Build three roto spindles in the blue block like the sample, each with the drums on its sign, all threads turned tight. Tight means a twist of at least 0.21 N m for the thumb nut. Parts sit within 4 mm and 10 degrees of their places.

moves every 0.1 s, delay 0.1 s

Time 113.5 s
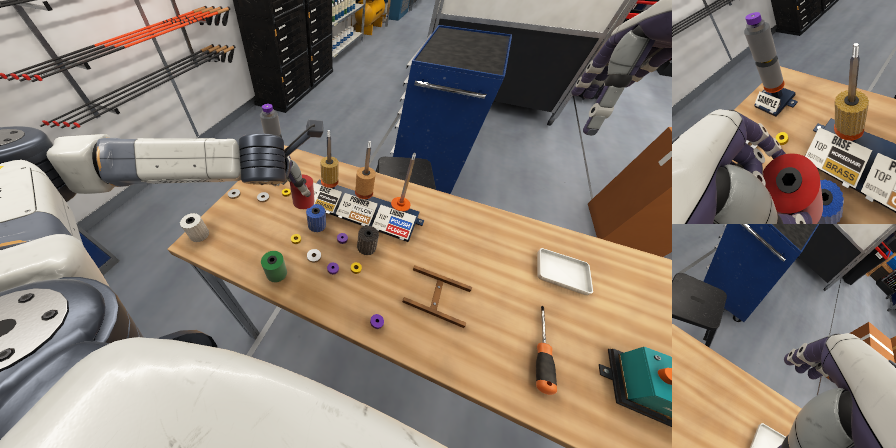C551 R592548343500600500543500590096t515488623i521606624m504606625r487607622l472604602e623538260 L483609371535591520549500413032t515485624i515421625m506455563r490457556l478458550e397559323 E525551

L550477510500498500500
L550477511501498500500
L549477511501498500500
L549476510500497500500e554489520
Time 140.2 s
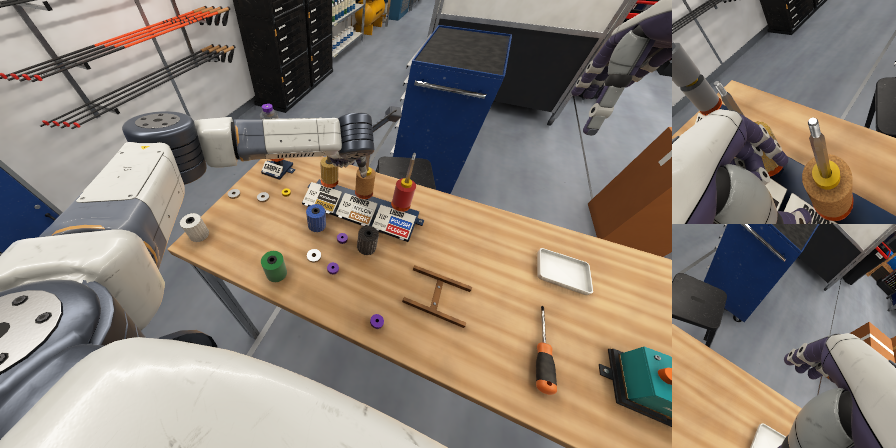C551 R592548343500600500543500590096t515488623i521606624m504606625r487607622l472604602e623538260 L515618394530594517548500412028t515483625i515424625m506456574r490460566l478461559e432565341 E525551

L460515496e465502487
L455520511e465503485
L452523517e467503484
L453523520e470502484
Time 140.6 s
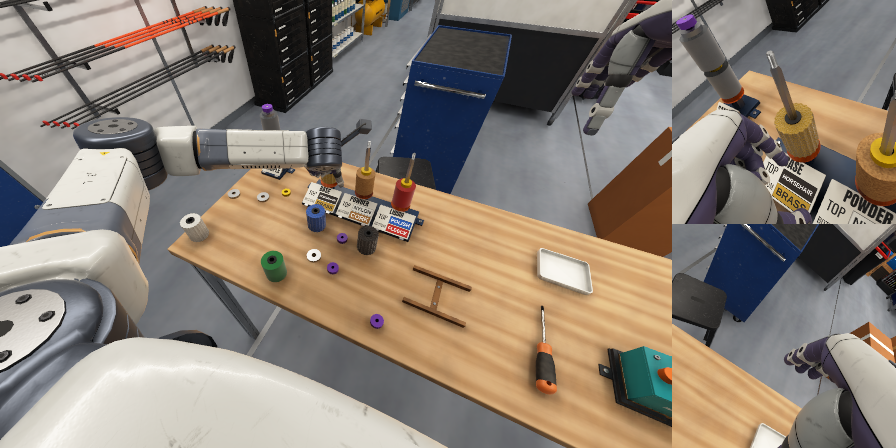C551 R592548343500600500543500590096t515488623i521606624m504606625r487607622l472604602e623538260 L501622391530594517548500412028t515483625i515424625m506456574r490460566l478461559e417565336 E525551

L452523520e474500485
L453521520
L452522520
L452522520
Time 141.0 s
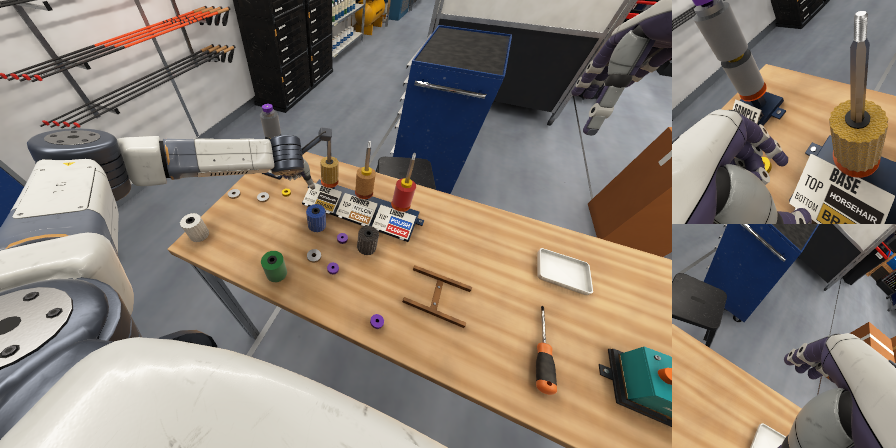C551 R592548343500600500543500590096t515488623i521606624m504606625r487607622l472604602e623538260 L478633400530594516548500412028t515483625i515424625m506456574r490460566l478461559e406565329 E525551

L452522520
L457521518
L467519515e495500496
L479515511
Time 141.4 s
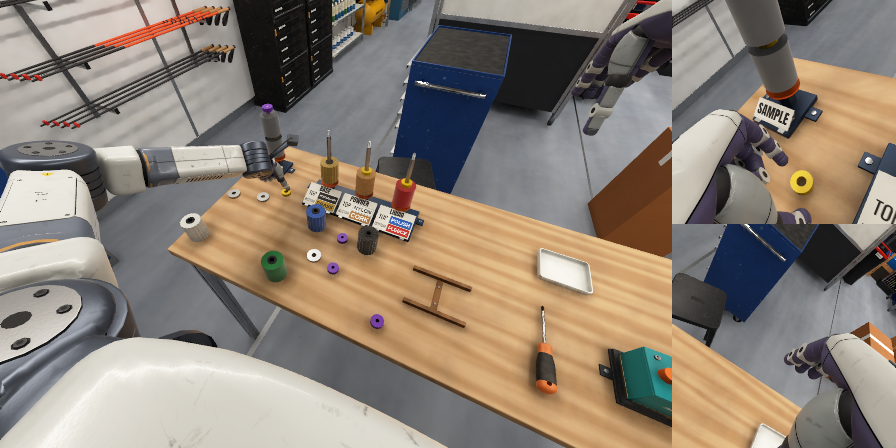C551 R592548343500600500543500590096t515488623i521606624m504606625r487607622l472604602e623538260 L458642408530594516548499412028t515483625i515424625m506456574r490460566l478461559e400567324 E525551

L492508506
L499505502
hold
hold
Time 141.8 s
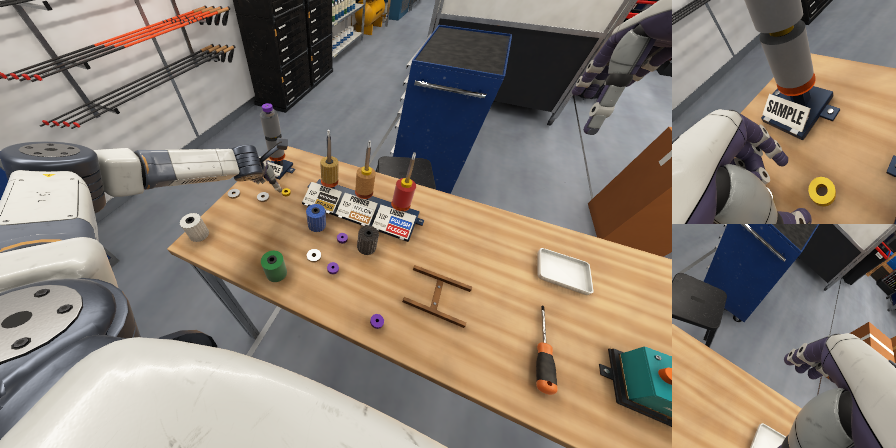C551 R592548343500600500543500590096t515488623i521606624m504606625r487607622l472604602e623538260 L453647411530594516548500412028t515483625i515424625m506456574r490460566l478461559e400567324 E525551

hold
L506508503
L511517506
L513523507
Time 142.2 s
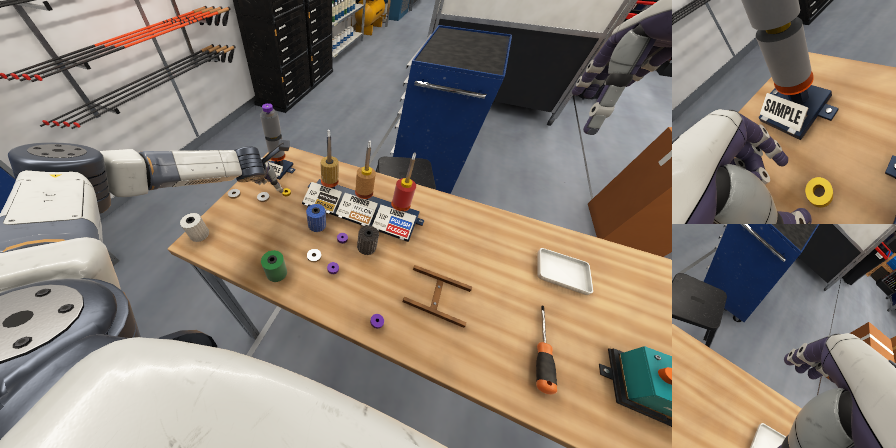C551 R592548343500600500543500590096t515488623i521606624m504606625r487607622l472604602e623538260 L455649412530594516548500412028t515483625i515424625m506456574r490460566l478461559e401568325 E525551

L511522506
L509517504
L505512502
hold
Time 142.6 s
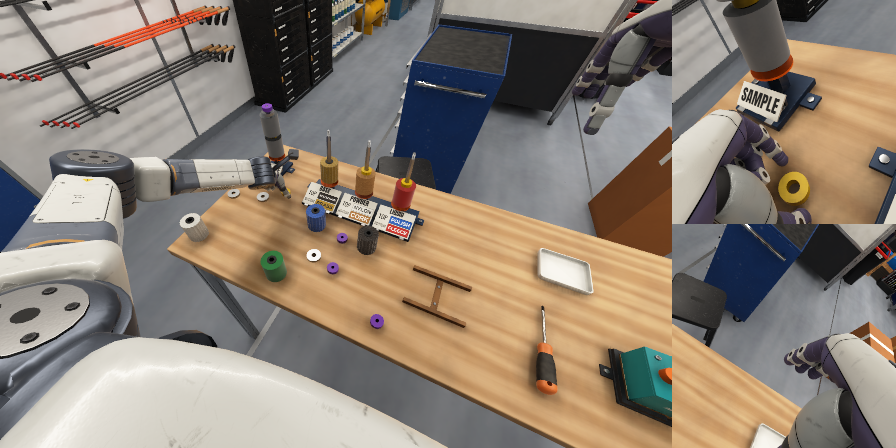C551 R592548343500600500543500590096t515488623i521606624m504606625r487607622l472604602e623538259 L458657414530594516548499412028t515483625i515424625m506456574r490460566l478461559e407573328 E525551

hold
hold
hold
Lt500494500i500505500
hold
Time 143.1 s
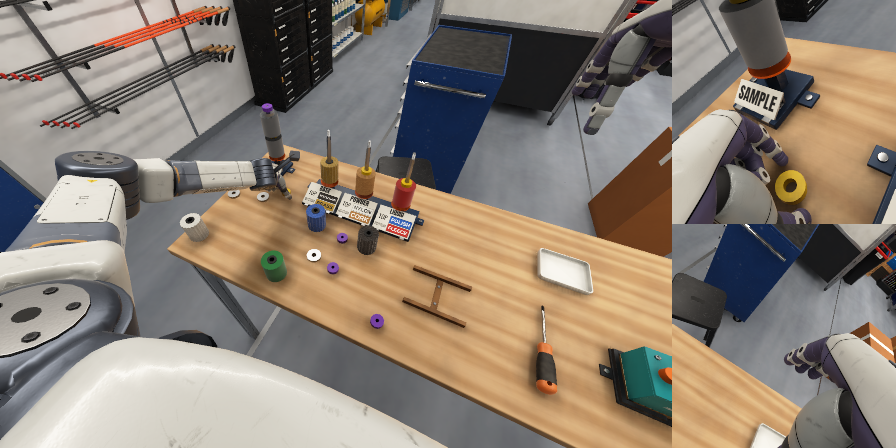C551 R592548343500600500543500590096t515488623i521606624m504606625r487607622l472604602e623538260 L459658414530594516548500412028t515483625i515424625m506456574r490460566l478461559e408574329 E525551

Li500505500
Lt500495500i500505500
Lt500495500i500505500
Lt500495500i500505500
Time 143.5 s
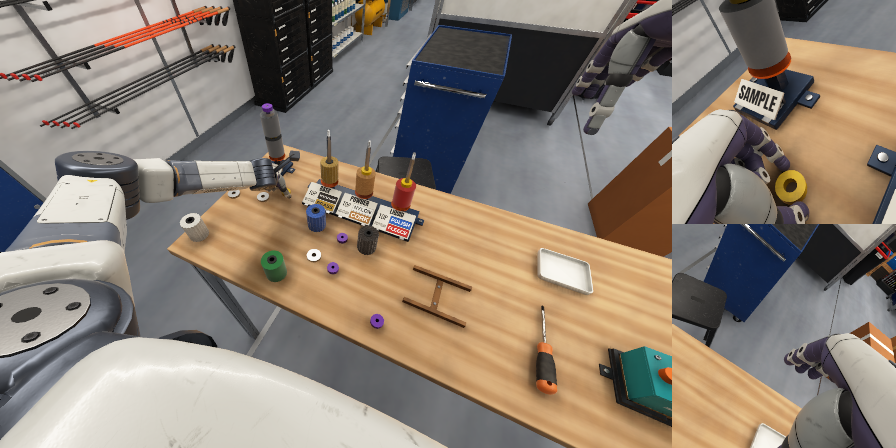C551 R592548343500600500543500590096t515488623i521606624m504606625r487607622l472604602e623538260 L459658414530594516548500412018t515477625i515430626m506456574r490460566l478461559e408574329 E525551

Lt500494500i500505500
Lt500497500i500503500
Lt500495499i501505499
Lt500490497i501510497m500500497r500500497l501500498
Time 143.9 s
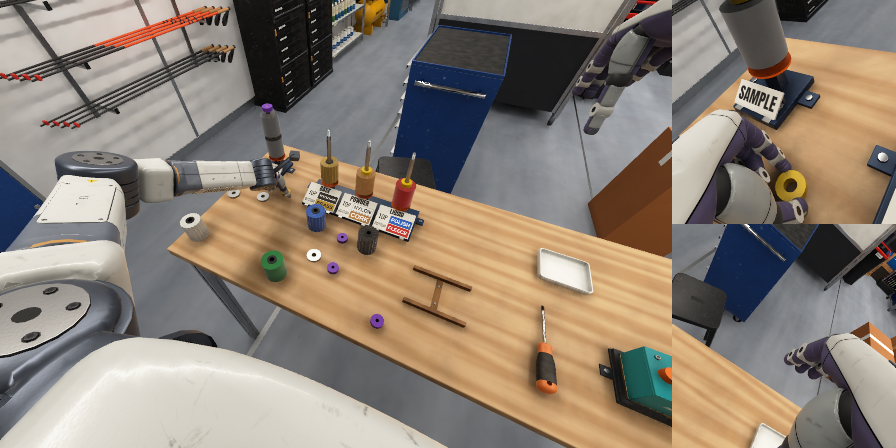C551 R592548343500600500543500590096t515488623i521606624m504606625r487607622l472604602e623538260 L459658414530594516548500412014t516474625i515433626m506456574r490460566l478461559e408574329 E525551

Lt500486496i501513496
Li501512496m500500497r500500497l501499497
L500499500t500490498i501509498m500500497r500500497
L500496500t500493499i501506499m500500497l500500498
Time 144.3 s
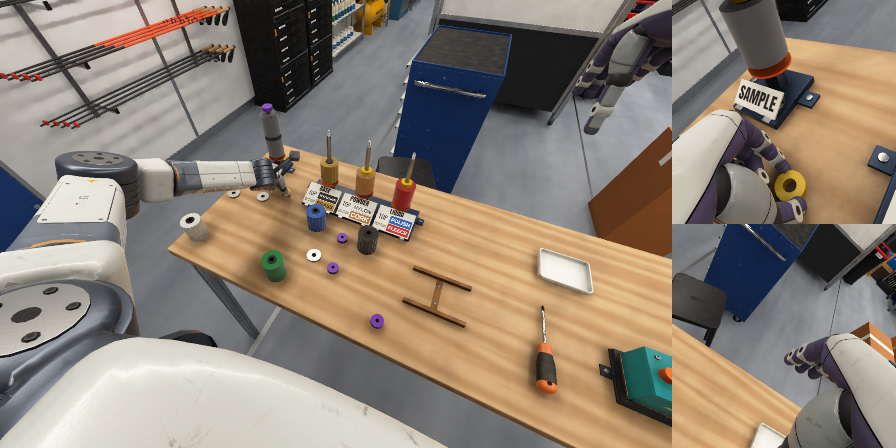C551 R592548343500600500543500590096t515488623i521606624m504606625r487607622l472604602e623538260 L459658414530594516548500412012t515472625i515434625m507456571r490460563l479460557e408574329 E525551

L502488500m500500497r500500497l500500498
L505477500m500500497l500500498
L511466499r500499498l500499498e496483502
L518459498e498482503
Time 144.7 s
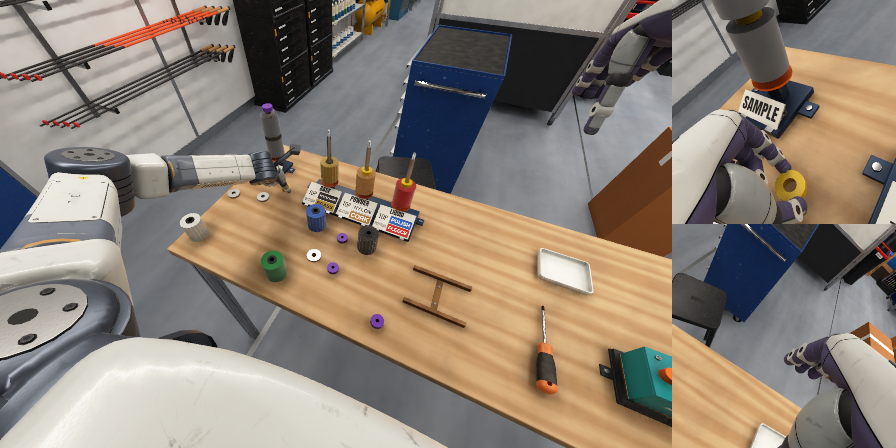C551 R592548343500600500543500590096t515488623i521606624m504606625r487607622l472604602e623538260 L460651414530594516548500412013t515472625i515433626m507456567r490460560l479460554e407572328 E525551

L522454498t500493498i501508498
L524454498i501507498r500499499
L525453498
L525453498
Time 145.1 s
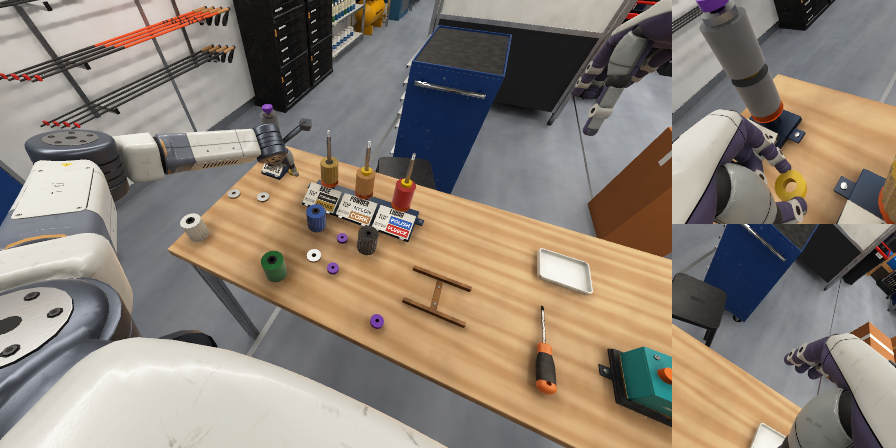C551 R592548343500600500543500590096t515488623i521606624m504606625r487607622l472604602e623538260 L470632413530594517548500412013t515473625i515434625m507456566r490458559l478459553e407565330 E525551

L524453498e509484508
L524453498e511483509
L525453498e511484508
L525454498
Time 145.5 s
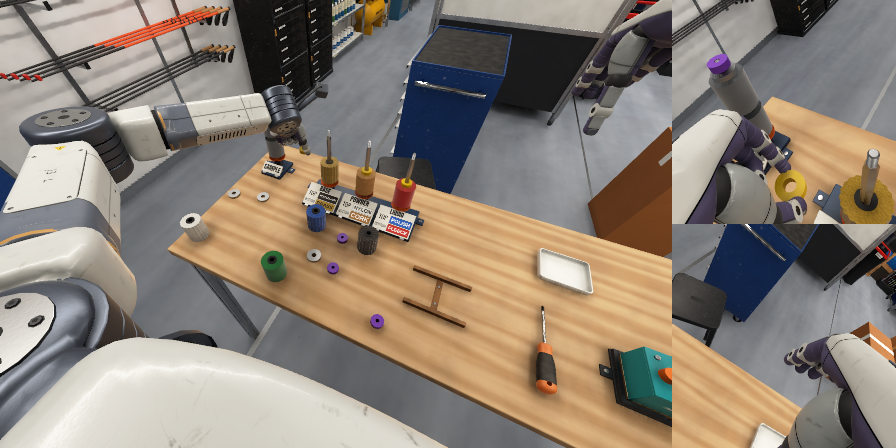C551 R592548343500600500543500590096t515488623i521606624m504606625r487607622l472604602e623538260 L480611412530594516548500412013t515473625i515434625m507456566r490458558l478459553e410559333 E525551

L523458499
L521467501
L516478502
L510490503
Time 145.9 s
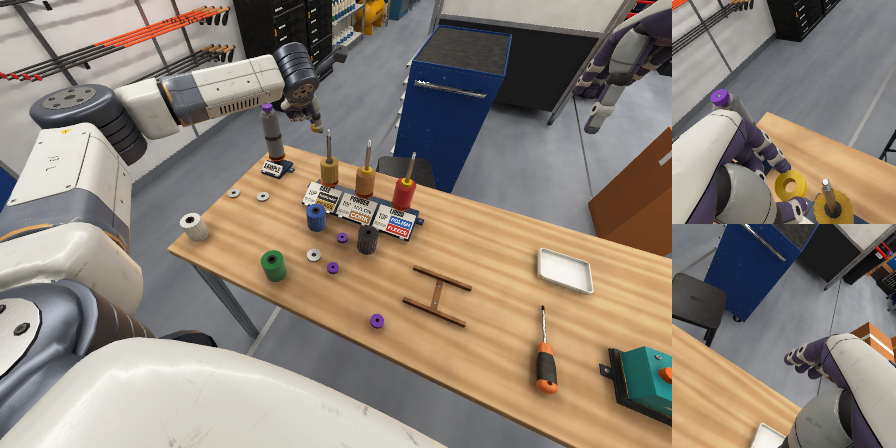C551 R592548343500600500543500590096t515488623i521606624m504606625r487607622l472604602e623538260 L489595412530594516548500412013t515473625i515434625m507456566r490458558l478459553e416553336 E525551

L504498502
L501500501
hold
hold
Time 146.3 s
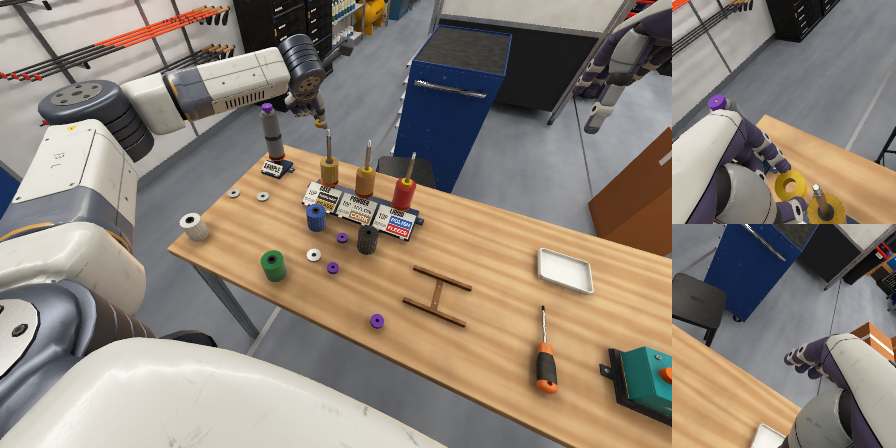C551 R592548343500600500543500590096t515488623i521606624m504606625r487607622l472604602e623538260 L491593413530594516548500412013t515473625i515434625m507456566r490458558l478459553e418553337 E525551

hold
L504503502
L508506504
L511508506
L511509506
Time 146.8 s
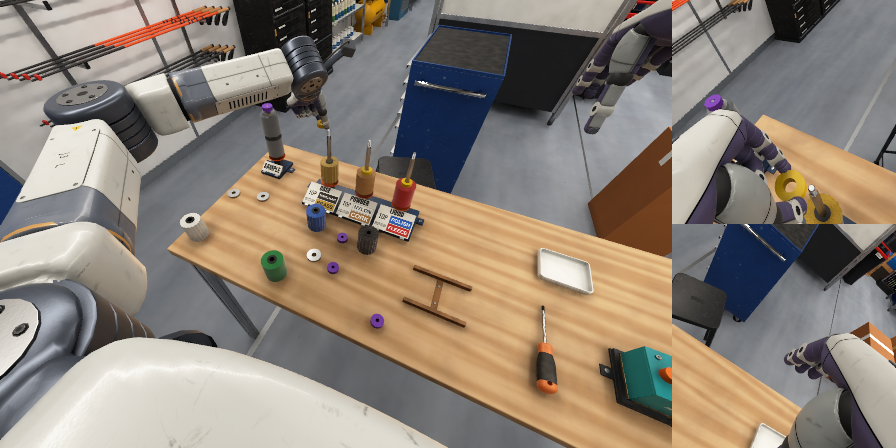C551 R592548343500600500543500590096t515488623i521606624m504606625r487607622l472604602e623538260 L493594414530594516548500412013t515473625i515434625m507456566r490458558l478459553e420553338 E525551

L509510504
L504512501
L501518500e501505500
L499527500e501508500
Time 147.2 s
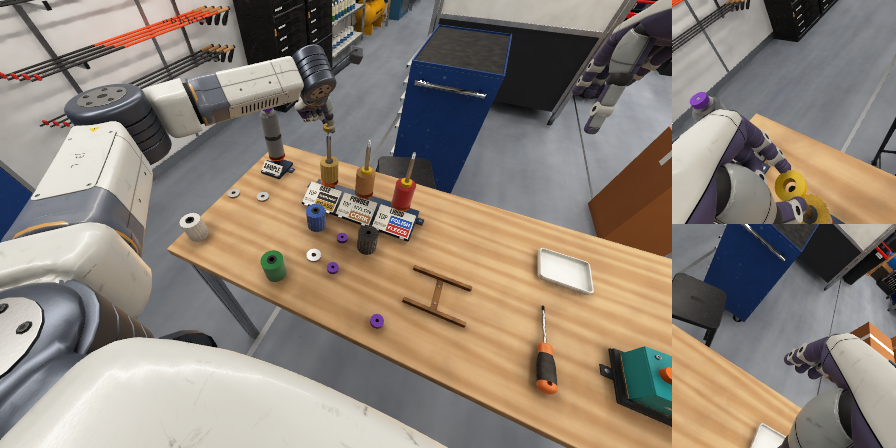C551 R592548343500600500543500590096t515488623i521606624m504606625r487607622l472604602e623538260 L496599415530594516548500412013t515473625i515434625m507456566r490458558l478459553e424555339 E525551

L500538500e502512500
L500545500
L500543501
L500535501
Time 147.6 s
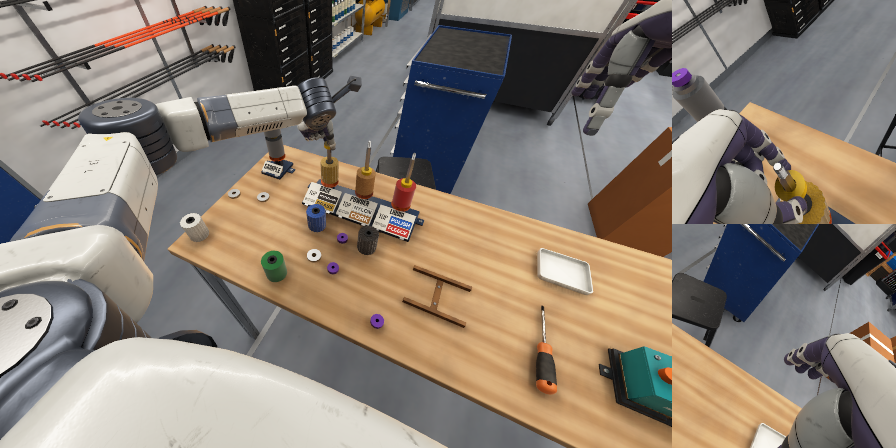C551 R592548343500600500543500590096t515488623i521606624m504606625r487607622l472604602e623538260 L496614415530594516548500412013t515473625i515434625m507456566r490458558l478459553e425560339 E525551

L500522500
L500511499
hold
hold
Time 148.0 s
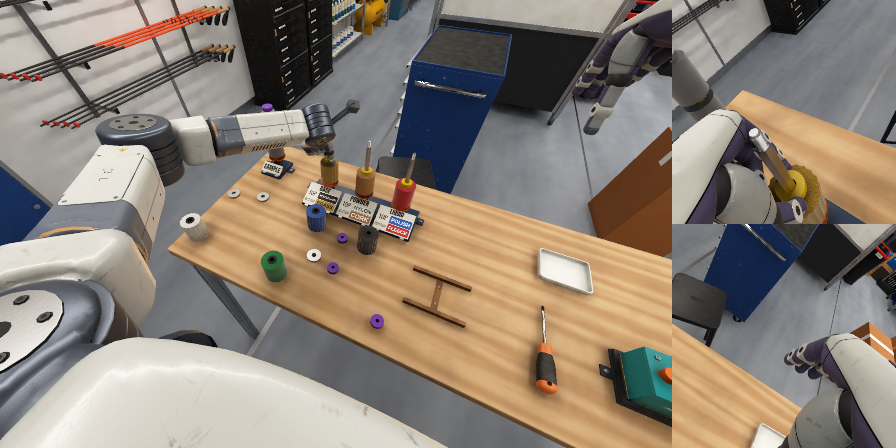C551 R592548343500600500543500590096t515488623i521606624m504606625r487607622l472604602e623538260 L496625416530594516548500412013t515473625i515434625m507456566r490458558l478459553e426565339 E525551

hold
Lt500497499i501503499
Lt499500500i500501500
Lt500502500i500498500
Lt500504500i500496500
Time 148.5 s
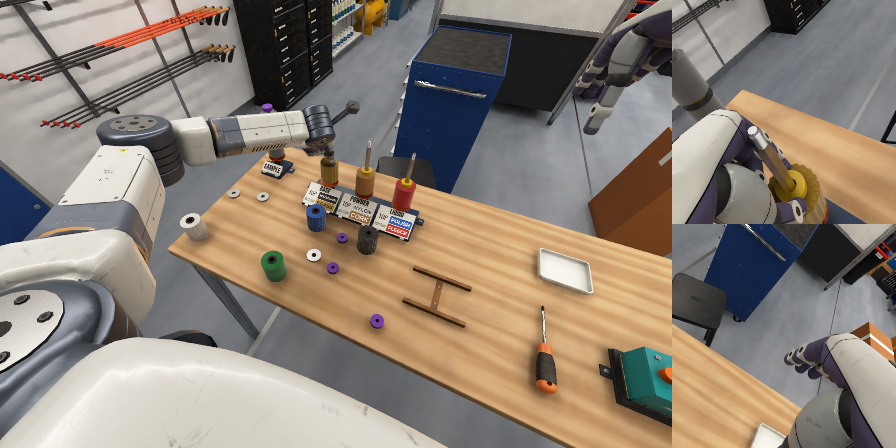C551 R592548343500600500543500590096t515488623i521606624m504606625r487607622l472604602e623538260 L496625415530594516548500412013t515473625i515433625m507456566r490458558l478459553e426565339 E525551

Lt500511500i500489500m500500502r500500502l500500501
Lt500522500i500478500m500501505r500501504l501502503
Lm500500506r500501505l500502503
Lm500500505r500501505l500500502
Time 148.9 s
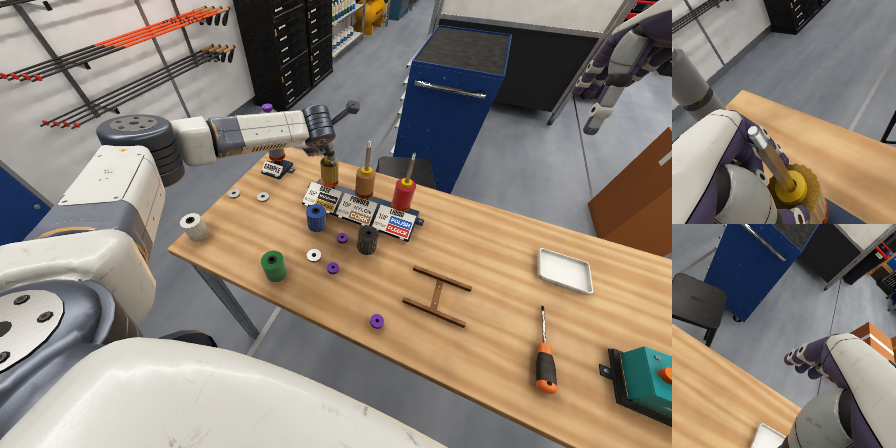C551 R592548343500600500543500590096t515488623i521606624m504606625r487607622l472604602e623538260 L496625415530594516548500412030t515484625i515421626m507456568r490458560l479460554e426565339 E525551

Li500497500r500501503l500500502
Lm500500502r500500502
Lr500500501l500500502
L499499499l500500502
L495494497
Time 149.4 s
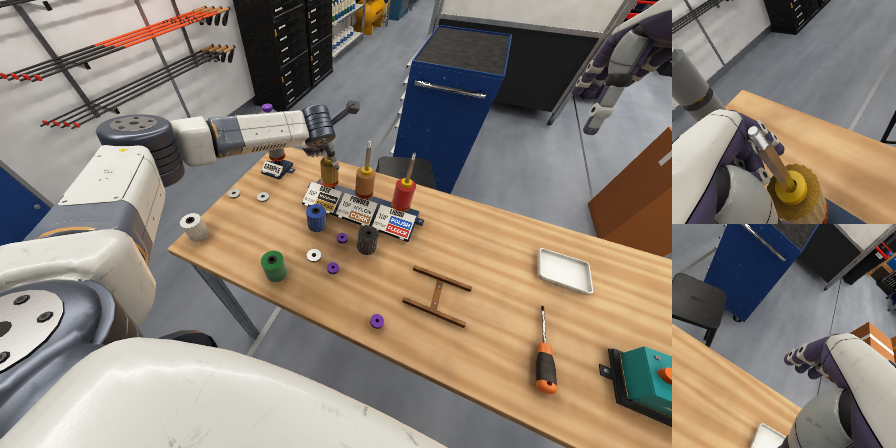C551 R592548343500600500543500590096t515488623i521606624m504606625r487607622l472604602e623538260 L496625416530594516548500412049t515497625i515410626m507456574r490460565l479461558e426565339 E525551

L490488495
L481485490r500500501
L471486486e469489488
L462492482500499499500e464490484
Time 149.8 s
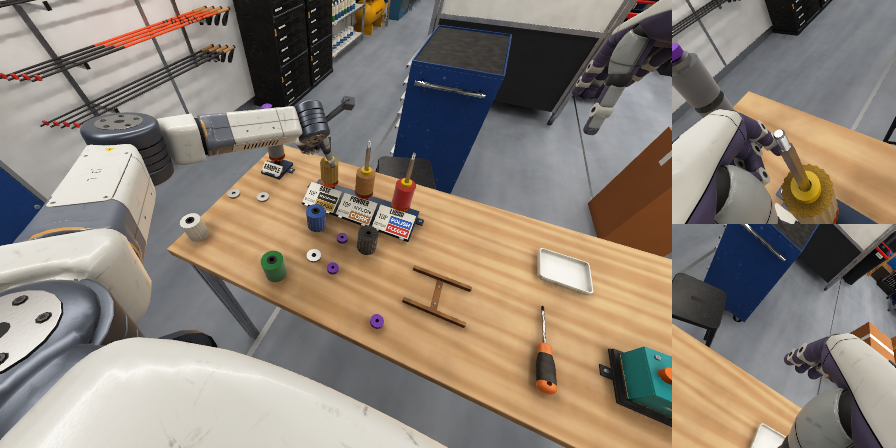C551 R592548343500600500543500590096t515488623i521606624m504606625r487607622l472604602e623538259 L492621413530594516548500412049t515497625i515410626m507456574r490460566l478461559e420563337 E525551

L455501478
L452506476501499499500
L450508476501498499500
L450508476
